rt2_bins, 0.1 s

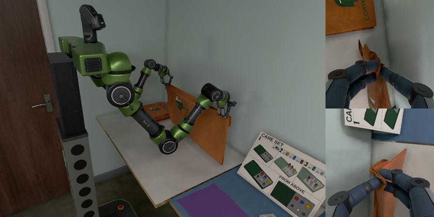R 677 -328 383, 44 0 -90, -88 -17 -44, 0, tips 0 -5 141, 12 7 144, -12 9 144. L 679 300 383, 45 0 -89, 87 -24 43, 1, tips 0 8 142, 12 -10 144, -12 -9 144. Base. Camera -210 -1059 919, 48 77 -42, 86 -52 3

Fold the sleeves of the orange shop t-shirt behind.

0 120 128 122 129 130 128 255 128 128 128 128 128 128 128 128 128 120 128 122 129 131 128 255 128 128 128 128 128 128 128 128 128 128 128 128
